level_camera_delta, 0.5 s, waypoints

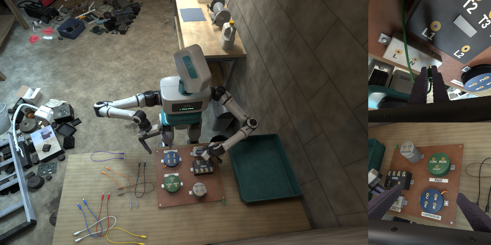R -84 1144 491, 43 82 -38, -90 41 -14, 128. L 179 1341 557, -40 86 31, -62 0 -79, 11. Base. Camera 1411, 5 86 52, 100 -6 0

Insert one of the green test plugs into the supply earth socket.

R500500500 L502514499500500500489 B500500500
